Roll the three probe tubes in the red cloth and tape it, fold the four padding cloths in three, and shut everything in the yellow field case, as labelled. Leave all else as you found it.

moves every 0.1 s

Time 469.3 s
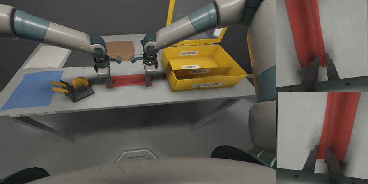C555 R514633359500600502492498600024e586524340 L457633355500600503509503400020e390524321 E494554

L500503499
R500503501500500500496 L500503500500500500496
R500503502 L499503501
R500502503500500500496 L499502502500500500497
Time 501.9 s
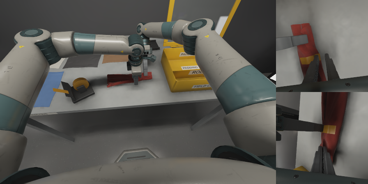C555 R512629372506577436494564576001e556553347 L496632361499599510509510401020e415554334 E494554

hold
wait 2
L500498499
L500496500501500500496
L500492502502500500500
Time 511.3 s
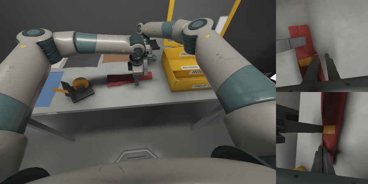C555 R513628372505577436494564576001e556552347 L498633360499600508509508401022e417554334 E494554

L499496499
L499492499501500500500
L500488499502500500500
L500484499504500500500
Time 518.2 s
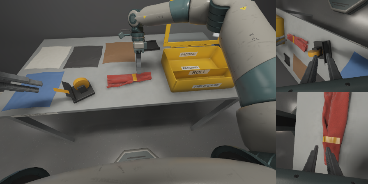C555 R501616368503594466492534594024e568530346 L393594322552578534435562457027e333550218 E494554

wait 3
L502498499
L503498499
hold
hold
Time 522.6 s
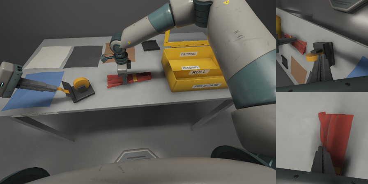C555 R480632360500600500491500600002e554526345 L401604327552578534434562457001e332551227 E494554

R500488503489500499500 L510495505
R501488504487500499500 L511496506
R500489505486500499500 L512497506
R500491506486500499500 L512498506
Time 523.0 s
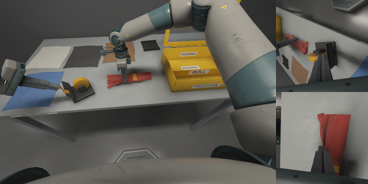C555 R479629362501599487492513599002e554530346 L404603329552579533434562457001e332551230 E494554

R500493506486500499500 L512497506
R500495507485500499500 L513497506
R500497508485500498500 L512496506
R500498509485500498500 L512495506
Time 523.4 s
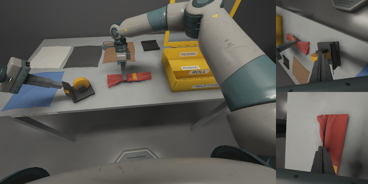C555 R479627364502596472492528596002e551536347 L407602331552579533434562457001e332551234 E494554

R500498509485500498500 L511493506
R501499508485500499500 L511492505
R500499508485500499500 L510490505
R500501508485500499500 L509490504
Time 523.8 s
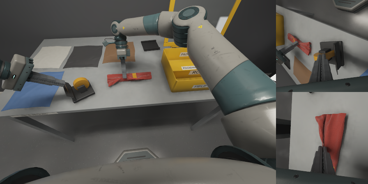C555 R479627367504590456492544590002e543545346 L411601333552579533434562457001e333551237 E494554

R500502508486500498500e467525494 L507489503e501495509
R500504507487500498500 L505491502
R501503506488500498500 L504493501
R500502503490499499500
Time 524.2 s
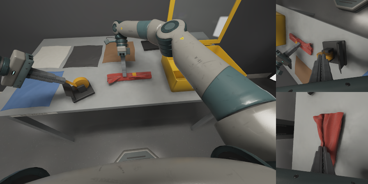C555 R479627370505582443494557582002e529554344 L412597334552579534434562457001e333549239 E494554

R501501500e443535477
R501500497497499500500e459524482 L501498499e500500502
Re473515488
hold
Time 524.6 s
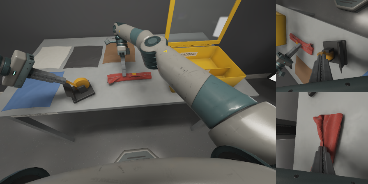C555 R478628371505579439493561579002e516563338 L412598335552578534434562457001e333549240 E494554

hold
hold
hold
hold
hold
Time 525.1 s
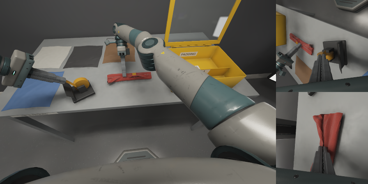C555 R478629371505579439493562578002e514563337 L412598335552579534434562457001e333550240 E494554

R503499497502500500500 L501493499501499500500
R503499496503500500500 L502486500501497500500
R504499494506500500500 L503476501501494500500
R503499492507501501500 L506470504502491500500
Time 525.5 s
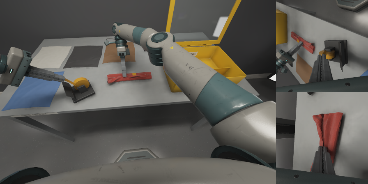C555 R479629371506581442493559581002e523560341 L413594335551578536436562455001e333549239 E494554

R503498492507501502500 L510475513502486499500
R502499493506501502500 L517485522503482499500
L527494535504479498500
L536499545505477498500
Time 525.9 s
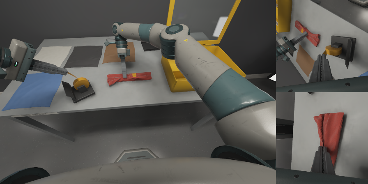C555 R479629369505585447493553584002e535556345 L418589342544577547446564446001e333548244 E494554

L543502547505477497500
L548503544505476497500e519497573
R501499498 L548505533505476498500e523499573
L548507523505476498500e529501574
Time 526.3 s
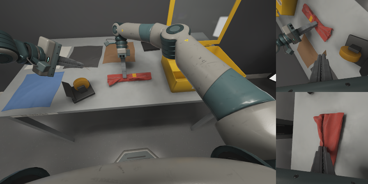C555 R479629369505585447493553584002e535555345 L431591355532574560462568437001e338547265 E494554

L546512515505476498500e534508574
L546515511506476497500e541512576
L546519509506476497500
L547521508506476497500
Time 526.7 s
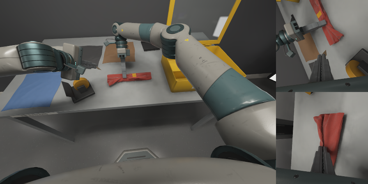C555 R479629369505585447493553584002e535555345 L445596359517570570480572433001e350549288 E494554

L547523505505476497500
L546524503505477498500
L543523499504479498500
L538522496504482499500e569521553
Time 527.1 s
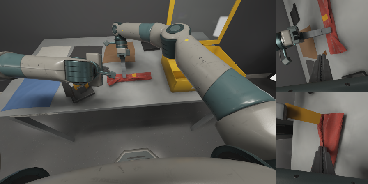C555 R478629369505585447493553584002e535555345 L457603360503567575496575434001e371558311 E494554

L530517494503486499500e556509539
L522512495502490499500e542499527
L513506496
hold
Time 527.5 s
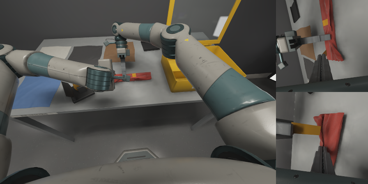C555 R478629369504585447493553584002e535555345 L465608359494565576506576436001e386560322 E494554

hold
hold
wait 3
R502499498
hold
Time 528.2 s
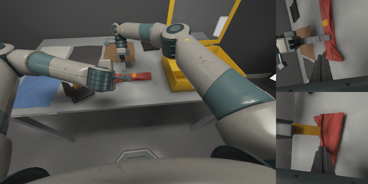C555 R478629369504585447493553584002e535555345 L465608359493565576506576436001e387560322 E494554

hold
hold
hold
L501500501e501496500
L502500503e502491501
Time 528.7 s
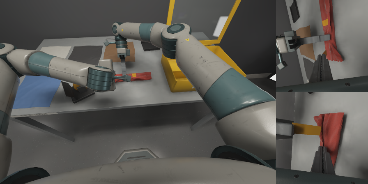C555 R479629369504585447493553584002e535555345 L465608359493565576506576436001e387560322 E494554

L503501506e502490501
L504502509e502487502
L504505512
L505507514
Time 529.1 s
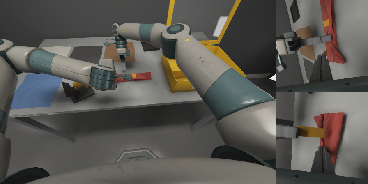C555 R479629369505585447493553584002e535555345 L466610362493565576506576436001e388556323 E494554

L504508514
L504508513
L503510511
L503511509
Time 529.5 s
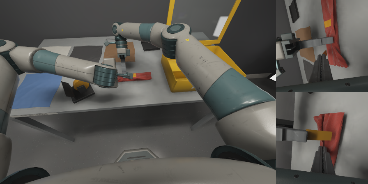C555 R479629369504585447493553584002e535555345 L467613366493565576506576436001e388557323 E494554

L501513507
L501514506
L501515503
L501515499499500500500
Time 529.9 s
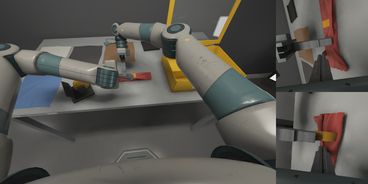C555 R479629369504585447493553584002e535555345 L467617368493565576506576435001e388560323 E494554

L501514494498500500500
L502514490497500500500
L502514487495500500500
L502514486494500499500
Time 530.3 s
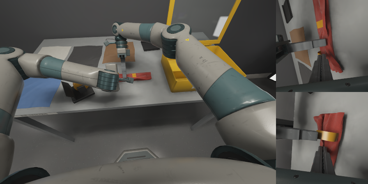C555 R479629369504585447493553584002e535555345 L467622366493568573506574433001e389563323 E494554

L502515487492500499500
L502515488491500499500
L502516491490500499500
L502514493490500499500
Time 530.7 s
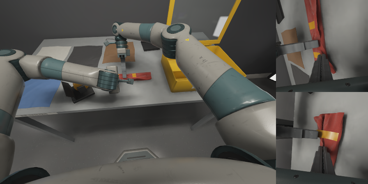C555 R479629369504585447493553584002e535555345 L467626363494573568507568427001e388565323 E494554

L501511496491500499500e499498499
L501508498
L501504499496500500500
L500502499498500500500
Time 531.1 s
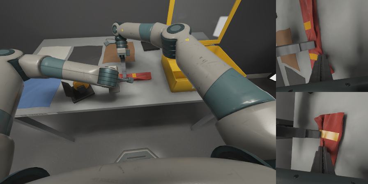C555 R479629369504585447493553584002e535555345 L467630362494579561507562422001e388564322 E494554

hold
hold
hold
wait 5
L500501499497500500500
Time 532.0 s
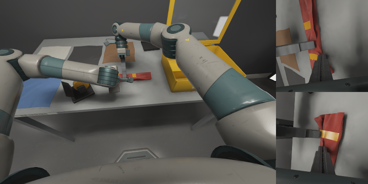C555 R479629369504585447493553584002e535555345 L467630362495579561507561421001e388564322 E494554

L500501499494500500510
L500502499492500499507
L501501497491500499512
L501501496492500499500
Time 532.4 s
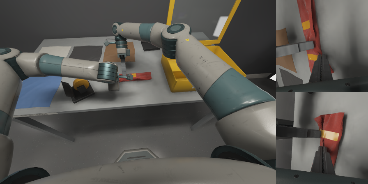C555 R479629368504585447493553584002e535555345 L467631362495583556507556417001e387563322 E494554

L501501495493500499500
L501501496495500500500
L502499497
L502497497500500500500
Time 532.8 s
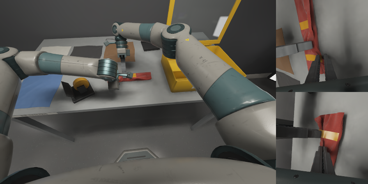C555 R479629369504585447493553584002e535555345 L467631361496586550508550414013e387562322 E494554

L502494497502500500500
L501490498505500500500
L500486499507500501503
L500486499508500501500
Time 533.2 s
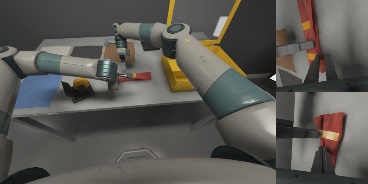C555 R479629368504585447493553584002e535555345 L467629360496585553508553416016e387562322 E494554

L501487500507500501500
hold
hold
hold
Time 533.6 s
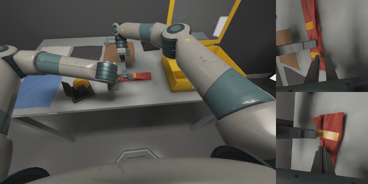C555 R479629369504585447493553584002e535555345 L467626361495581558507558419016e387561322 E494554

hold
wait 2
L500497499499500500497
L500496499497500500493
L499494500495500500500
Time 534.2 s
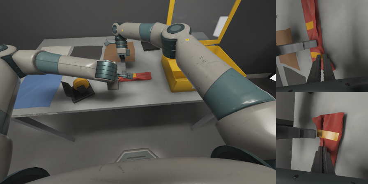C555 R479629369504585447493553584002e535555345 L467625361495582557507557418008e387561322 E494554

L499494500492500499500
L499495501491500499500
L500497501489500499492
L501499502491500499500
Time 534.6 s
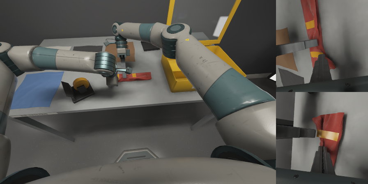C555 R479629369504585447493553584002e535555345 L467624361496586550508550414000e386558322 E494554

L501500502492500499500
L501502501
L501503500497500500500e499499500
L501506500498500500500e502501501
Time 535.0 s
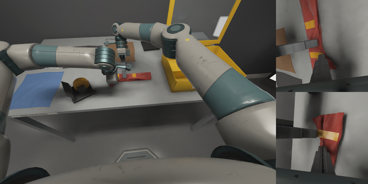C555 R479629368504585447493553584002e535555345 L467625362496590544508544410000e386558322 E494554

L501509500
L501511500
L500512499499500500500
L500512499
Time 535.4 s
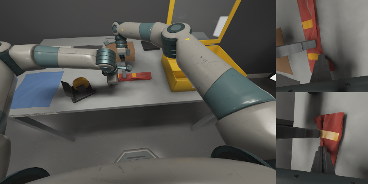C555 R479628368504585447493553584002e535555345 L467628362496591542508542410000e386558322 E494554

L500512498
L501509499
L501507499
hold
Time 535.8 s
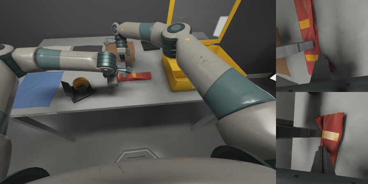C555 R479628368504585447493553584002e535555345 L467631362496591542508542410000e386560322 E494554

hold
hold
hold
hold
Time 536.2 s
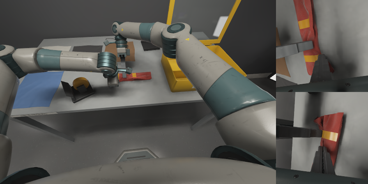C555 R479628369504585447493553584002e535555345 L467632362496591542508542410000e386561322 E494554

hold
L501500500
L501500502
hold
L500499502
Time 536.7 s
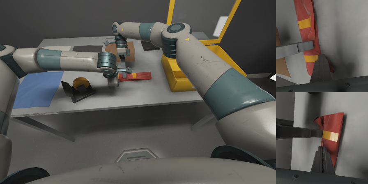C555 R479628369504585447493553584002e535555345 L467632362496591542508542410000e386561322 E494554

hold
hold
L501499500
hold
hold
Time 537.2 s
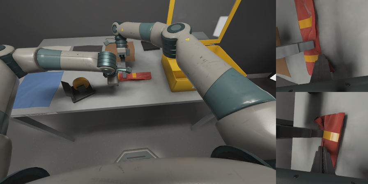C555 R479628368504585447493553584002e535555345 L467632363496591542508542410000e386561322 E494554

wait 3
L501497498
L501494496
L501490496501500500500
R501499498500500500510 L501486496502500500500
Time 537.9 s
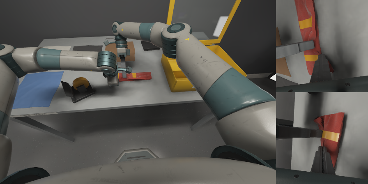C555 R479628368504585447493553584002e535555345 L467631362496591542508542410000e386560322 E494554

R501498497500500500507 L501483497503500500500
R502497496500500500504 L501482498504500501500
R502496495 L501483499
R502496494500500500512 L501487500503500501500
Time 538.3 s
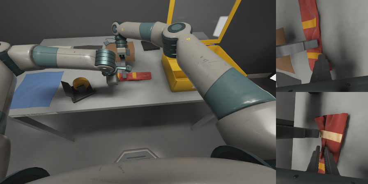C555 R479628368505585447493553584014e536554345 L467626362496589545508546411000e386558322 E494554

R501496494 L501491500
R501496494
R501494496
R502491499
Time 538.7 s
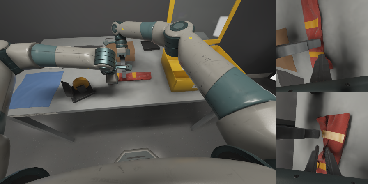C555 R479627367505585447493553584019e538553345 L467624362496588547508547412000e386557322 E494554

R503486502
R506482505501500500503
R510480507503500500500
R515480508504500501500
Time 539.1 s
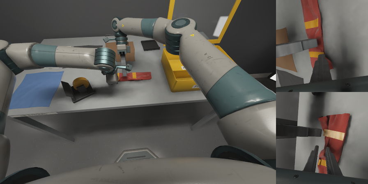C555 R480623368505585447493553585022e539551346 L467624362496588547508547412000e386557322 E494554

R521481509505500501500
R526483508506500501500
R530486507506500500500
R532489506505500500500
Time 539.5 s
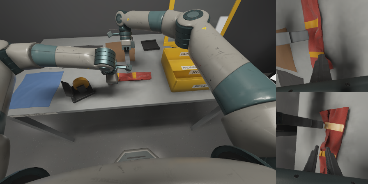C555 R487617371504588453493547588022e548545347 L467624362496588547508547412000e386557322 E494554

R528493504504500500500
R522496503
R513498501
hold
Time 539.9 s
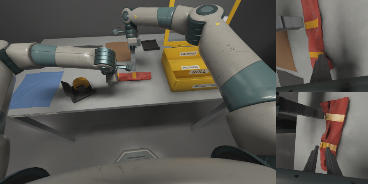C555 R494616372504590456493544589022e556542347 L467624362496588547508547412000e386557322 E494554

hold
hold
hold
R508496504503500501500
R516493510506500501500
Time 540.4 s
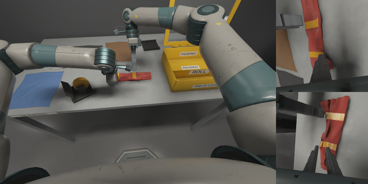C555 R495616373504590456493544590022e557542347 L467624362496588547508547412000e386557322 E494554

R529488524511500501500
R538485536515500501500
R539486549519500502500e530480496 L501499500499500500500
R534490557522500502500 L500499502497500499510
